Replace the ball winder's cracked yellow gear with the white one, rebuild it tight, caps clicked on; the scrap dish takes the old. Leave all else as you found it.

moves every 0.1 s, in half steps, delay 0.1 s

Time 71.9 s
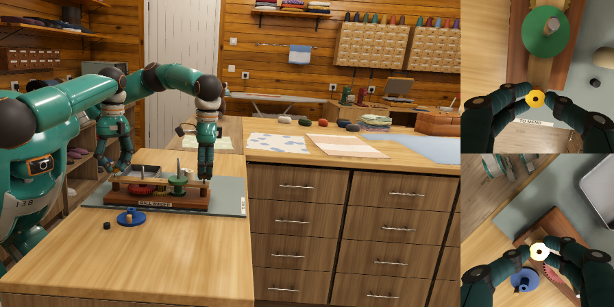C517 R427581466500600500563500578014t500484646i512515646m488515646e402538398 L490581467500600500491500600014t500516645i512486646m488484646e443522525

R486494462 L514476525
R479508441 L526498542
R475528426500502500500 L535530556
R473536421 L541544563
R473538422501502502500e452522429 L541544563
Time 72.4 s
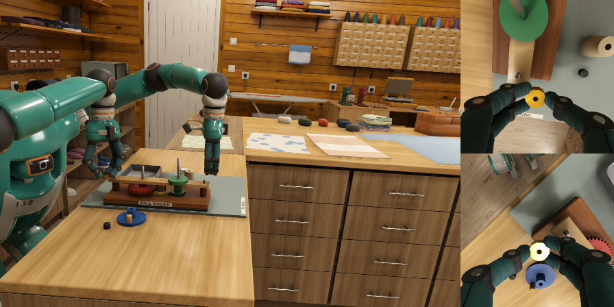C517 R423583454501600500564500577014t500484646i512515646m488515646e396541386 L495581476500600500491500600014t500516645i512486646m488484646e444523531

R477548434 L535548558
R482556451 L528552548
R490556474498502501500 L517552528
R497548490 L507544510
R500536500 L501532502
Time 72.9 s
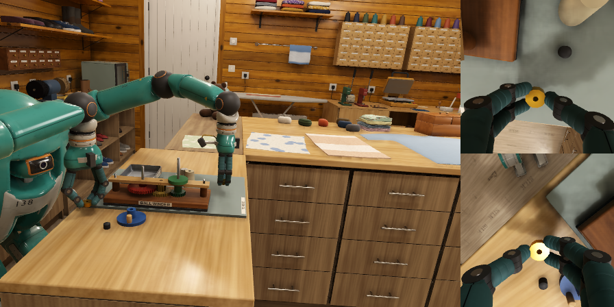C517 R417596439500600500565500576014t500484646i512515646m488515646e387548372 L503594489500600500491500600014t500516645i512486646m488484646e448530539

R500526500 L498522501i500509497m500510496
L500512500
R500504500 L500504500
hold
hold
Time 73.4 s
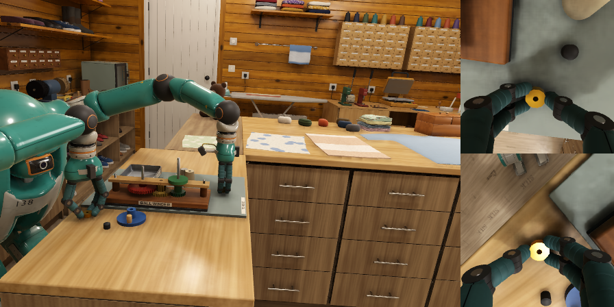C517 R417602439500600500565500576014t500484646i512515646m488515646e387552372 L503600490500600500491500600014t500516645i512486646m488485646e448532539

R500502500t500510496i500494498m500493497 L500500500t500493498i500505499m500506498
Rt500503499i500498499m500498499 L500502500t500498499i500502499m500502499
Rt500499500i500501500m500501500 Lt500501500i500499500m500499500
R500498500t500498500i500502500m500502500 L500498500t500502500i500498500m500498500
R500484500t500497500i500503500m500503500 L500480500t500503500i500496500m500497500
